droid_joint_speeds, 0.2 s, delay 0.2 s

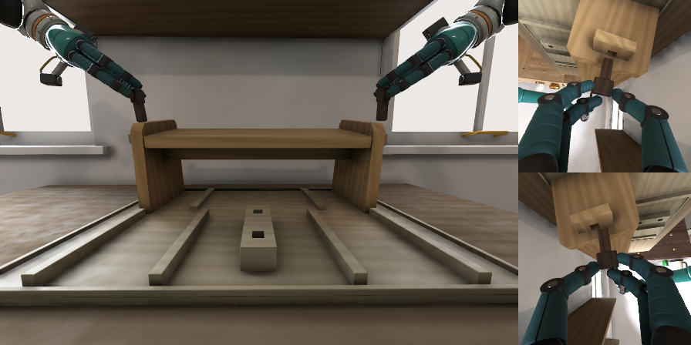R joints 93 73 -31 71 -54 86 35, 611 -237 235, 13 81 -58, -99 16 1, 16, tips 0 -16 144, 12 24 147, -12 10 144. L joints 109 78 -61 66 -38 82 27, 619 240 235, 9 -81 -58, 99 15 -5, 17, tips 0 18 145, 12 -22 147, -12 -10 144. Torso joints 355. Base. Head 0 8. Camera 184 0 136, 99 0 -14, 0 -100 0

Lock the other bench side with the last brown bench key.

[0.00, 0.00, 0.00, 0.00, 0.00, 0.00, 0.00, 0.99, 0.000, -0.006, 0.006, 0.000, 0.013, 0.010, 0.000, 0.014, 0.003, 0.00, -0.01, 0.00, -0.02, 0.00, 0.01, 0.00, 0.98, 0.000, 0.000, 0.000, 0.000, 0.000, 0.000, 0.000, 0.000, 0.000, 0.000, 0.000, 0.000, 0.00, 0.00, 0.00]
